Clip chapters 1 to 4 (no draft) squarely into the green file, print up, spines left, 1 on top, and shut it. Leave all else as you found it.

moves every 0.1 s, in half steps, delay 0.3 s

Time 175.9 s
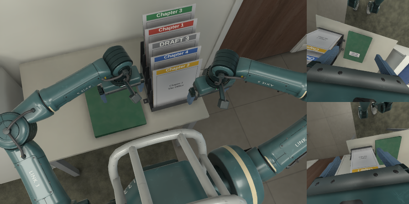C568 R555703339500600501407500465110e625645310 L487703338500600500406500465110e426659294

hold
B503498495
B510492482
B519483465
B527476450
B532472441
B534470437
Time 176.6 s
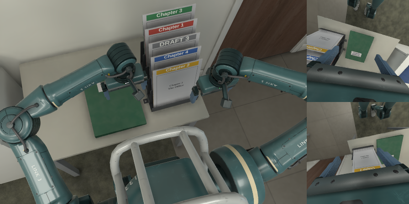C568 R559703341500600501405500468110e627645310 L491703342501600501405501468110e428659299

B533470438
B528474446
B521481459
B513489475
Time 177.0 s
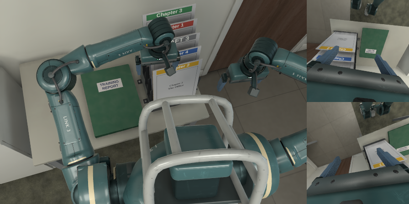C568 R585703350500600501401500486110e644645307 L518704364500600500401500486110e446659330

B504497492
hold
hold
hold
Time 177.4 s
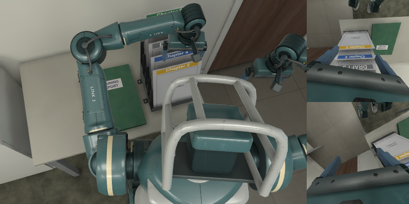C568 R601704353500600501400500497110e657645303 L536704374500600500400500497110e464659352

hold
hold
hold
R494498498498502508460 L496510490496500492460
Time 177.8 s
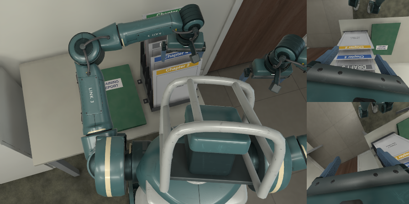C568 R600703353500600501400500497110e657645303 L535703373500600500400500497110e463659352

R486496496494506516460 L490522480492502482460
R474490494488512528460 L480538464488502470460
R466486490482516540460 L472552452484502458465
R462486490480518546460 L466558454486498450500
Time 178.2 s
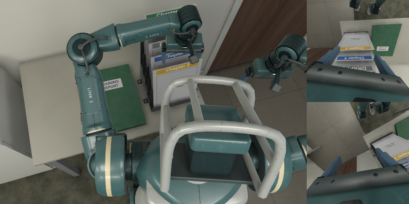C568 R599703352496600500400496498100e657646303 L535705372505600498400505497099e462660352

R462486490480518548460 L464558462488492448500
R464490490480518546460 L462560468490486450500
R466496492482520546461 L460566472492480452500
R466500492482520546500 L456574476496474456500
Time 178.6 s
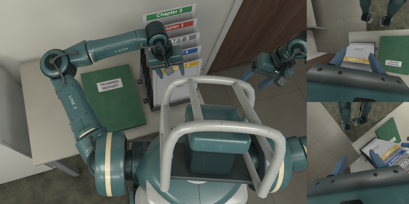C568 R592700350465593489407466512064e661653302 L528716363537592489407537495063e440675347

R468504492480520546500 L452578478500470458500e417552377
R470510492480520546500 L448584476504464462500e429530369
R470514492480520544500 L444590476508460466500
R472520494480520544500 L442588473510456474500
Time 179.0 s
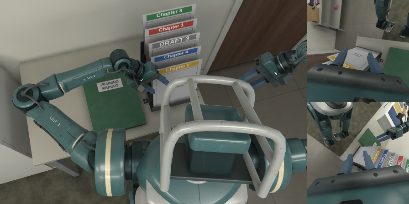C568 R584699348433572484427439532028e667666299 L519732357569572495429567479060e417694327

R474524496480522544500 L440586471512454480500
R478524496484518536500 L448568474512460488500
R482524496486514528500 L456550476510466494500
R484524498486512524500 L462542480508470498500e494486476
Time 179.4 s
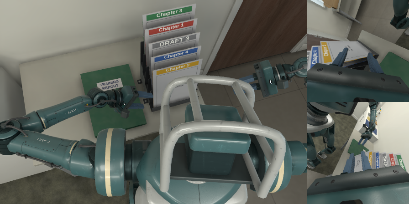C568 R578703347410542487458426552020e670682294 L507751351581553523456583465060e404698299

R484530496484514526500 L456544476508466500500
R478544496480518534500 L442550467508458504500
R474560494476522538500e490558476 L436548457508452508500
R470570492472522534500e480588468 L436540457508450510500
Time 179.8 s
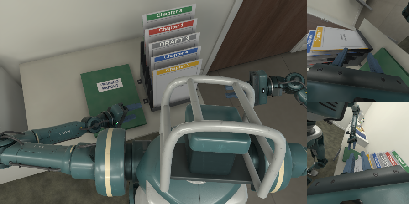C568 R574709346402520494481426565020e670693288 L497763346574547548469587462060e402696288

R464580492470520530500e468604464 L440532459508452512500
R456594490466520524500e458604464 L442524457506450514500
R446606486462518516500e452592466 L444518460504452514500
R438610481460516504500e456572476 L456512468504462512500
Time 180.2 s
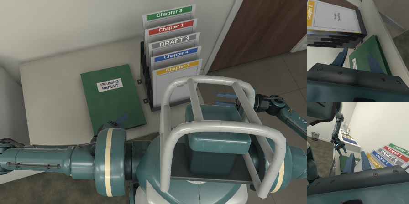C568 R567722345401493509512439579020e668707282 L483773337550547573479588458060e402696283

R434608481458514492500e466550492 L472506480504476508500
R430602481458510482500e480532518 L488504492
R430588481462506474500e494516548 L496502500500496500500
R442566485468504470500 L500500502
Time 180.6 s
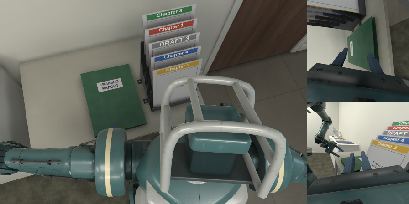C568 R555746341404489526528466590020e658728275 L473776328520548586485588455060e403702284

R456546490474504472500
R462538490478504474500
R464532492480504476500
R468526494480502476500e487480608 L500500500
